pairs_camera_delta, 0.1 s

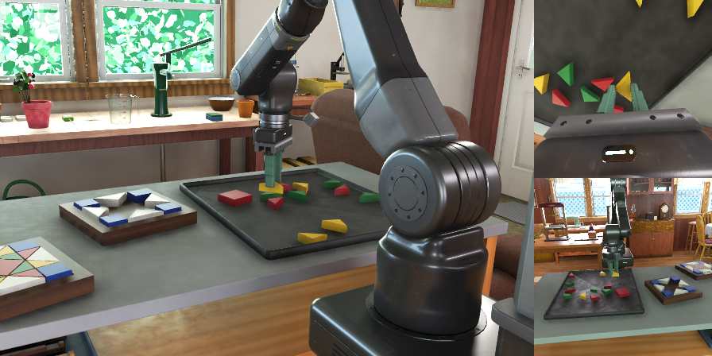R 14 4 1235, -2 97 26, -37 23 -90, 28. Base. Camera 1278, 2 -96 -26

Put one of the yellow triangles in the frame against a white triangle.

position x=-49 y=+1 z=-7 rotation rx=+0.2 ry=-2.0 rz=-0.1 grip=-5
